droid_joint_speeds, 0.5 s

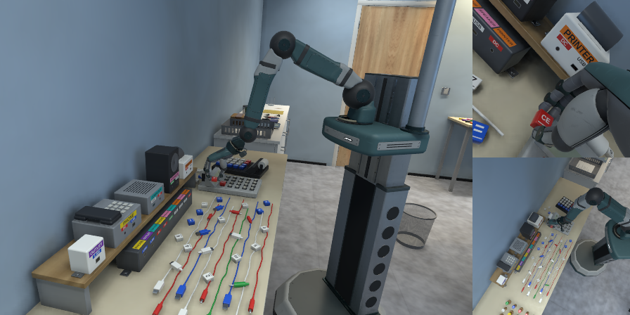R joints 20 56 113 -31 0, 573 -173 883, 9 -3 -100, 93 -35 9, 19, tips 15 28 124, 24 61 126, 7 62 125. Torso joints 776. Base. Camera 846 963 1373, -29 -90 -32, -96 29 5

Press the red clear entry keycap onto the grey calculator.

[0.27, 0.11, 0.24, -0.55, 0.00, 0.96, 0.000, 0.000, 0.000, 0.000, 0.000, 0.000, 0.000, 0.000, 0.000, 0.000, 0.000, 0.000, 0.000]
